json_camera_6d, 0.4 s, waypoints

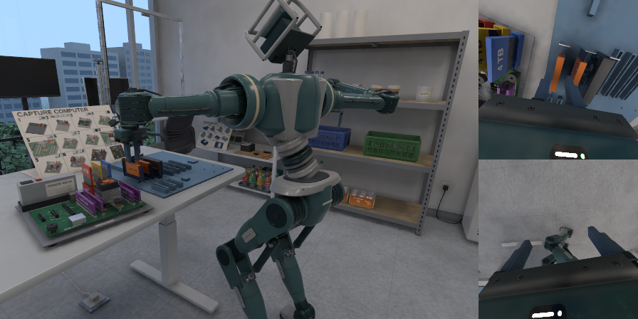R 469 -183 1472, -4 96 28, 91 15 -38, 110. L -415 -4 1076, -3 96 28, 56 -22 80, 28. Base. Camera 413, 3 -96 -28
{"right": {"position": [0.469, -0.183, 1.472], "rotation": [0.404, -0.245, 0.881, 0.914, 0.150, -0.377], "gripper": 0.110}, "left": {"position": [-0.415, -0.004, 1.076], "rotation": [-0.827, -0.181, 0.532, 0.562, -0.220, 0.798], "gripper": 0.028}, "base": [0.000, 0.000, 0.000]}

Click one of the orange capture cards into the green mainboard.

{"right": {"position": [0.469, -0.183, 1.472], "rotation": [0.404, -0.245, 0.881, 0.914, 0.150, -0.377], "gripper": 0.110}, "left": {"position": [-0.415, 0.027, 1.085], "rotation": [-0.827, -0.183, 0.532, 0.562, -0.221, 0.797], "gripper": 0.028}, "base": [0.000, 0.000, 0.000]}
